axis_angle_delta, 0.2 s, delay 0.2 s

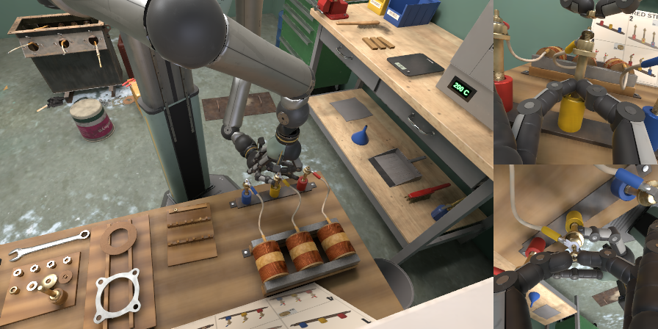R 437 43 138, -3 0 -100, -83 -55 3, 4, tips 0 -13 129, 23 84 143, 0 9 131, -23 78 145. L 419 55 64, 94 -28 19, -30 -95 10, 0, tips 0 8 144, 23 -95 136, 0 -5 147, -23 -93 137. Base. Camera 728 -372 762, -46 44 -77, 67 74 3

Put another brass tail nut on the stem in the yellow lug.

right position: 0.1 0.0 -0.9; rotation: 0.92 0.39 -0.08 0.1; gripper: 0.0; thumb: 0.0 0.9 -0.5; index: 0.0 0.5 -0.3; middle: 0.0 -1.4 -0.9; ring: 0.0 0.0 0.0
left position: 0.7 -0.3 0.1; rotation: -0.76 0.58 -0.29 0.1; gripper: 0.0; thumb: 0.0 -0.5 -0.1; index: 0.0 -0.2 -0.1; middle: 0.0 1.2 -0.5; ring: 0.0 0.1 0.1
base: 0.0 0.0 0.0
